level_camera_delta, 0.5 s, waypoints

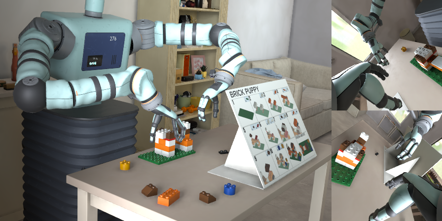R 17 356 1220, 0 100 -1, 94 0 35, 72, tips 13 -3 105, 17 81 107, 3 82 105. L 153 306 1327, 0 100 0, 66 0 75, 58, tips 13 -4 104, 18 -75 105, 4 -75 105. Base. Camera 467, 1 22 98, 100 -5 0

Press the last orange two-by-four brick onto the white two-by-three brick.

R509521378500564499499t500500500i501502499m501500500 L500500500t500500500i500499500m500499500 B500500500
